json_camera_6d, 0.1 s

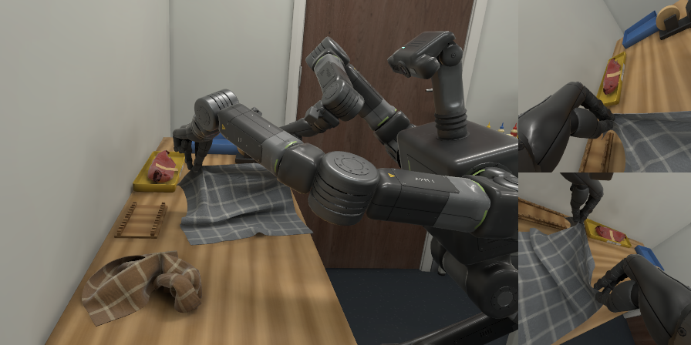R 55 -15 1027, -18 90 39, -82 -36 46, 0, tips 16 39 125, 27 52 126, 6 50 126, -10 43 56, -22 42 51. L -154 -20 1007, -18 84 52, 47 54 -70, 0, tips 13 -38 125, 24 -47 124, 5 -51 127, -10 -42 56, -22 -42 51. Base. Camera 1231, 6 -95 -32
{"right": {"position": [0.055, -0.015, 1.027], "rotation": [-0.550, 0.235, -0.802, -0.816, -0.355, 0.456], "gripper": 0.000, "thumb": [0.016, 0.039, 0.125], "index": [0.027, 0.052, 0.126], "middle": [0.006, 0.050, 0.126], "ring": [-0.010, 0.043, 0.056], "little": [-0.022, 0.042, 0.051]}, "left": {"position": [-0.154, -0.020, 1.007], "rotation": [0.862, -0.118, 0.493, 0.473, 0.537, -0.698], "gripper": 0.000, "thumb": [0.013, -0.038, 0.125], "index": [0.024, -0.047, 0.124], "middle": [0.005, -0.051, 0.127], "ring": [-0.010, -0.042, 0.056], "little": [-0.022, -0.042, 0.051]}, "base": [0.000, 0.000, 0.000]}

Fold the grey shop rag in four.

{"right": {"position": [0.056, -0.012, 1.033], "rotation": [-0.551, 0.240, -0.800, -0.818, -0.348, 0.459], "gripper": 0.000, "thumb": [0.017, 0.058, 0.118], "index": [0.021, 0.039, 0.121], "middle": [0.005, 0.040, 0.120], "ring": [-0.010, 0.043, 0.056], "little": [-0.022, 0.042, 0.050]}, "left": {"position": [-0.156, -0.017, 1.013], "rotation": [0.859, -0.117, 0.499, 0.477, 0.538, -0.695], "gripper": 0.000, "thumb": [0.017, -0.060, 0.117], "index": [0.021, -0.039, 0.122], "middle": [0.005, -0.040, 0.121], "ring": [-0.011, -0.043, 0.056], "little": [-0.021, -0.041, 0.051]}, "base": [0.000, 0.000, 0.000]}
